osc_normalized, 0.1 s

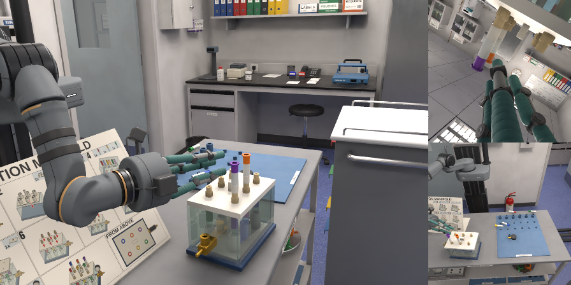R 671 -34 222, 45 89 -6, -32 10 -94, 26. Base. Camera 967 -698 509, -39 87 -31, 92 40 -3

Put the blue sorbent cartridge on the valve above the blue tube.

[-0.036, 0.059, -0.026, -0.062, -0.044, 0.078, 0.60, 0.000, 0.000, 0.000]
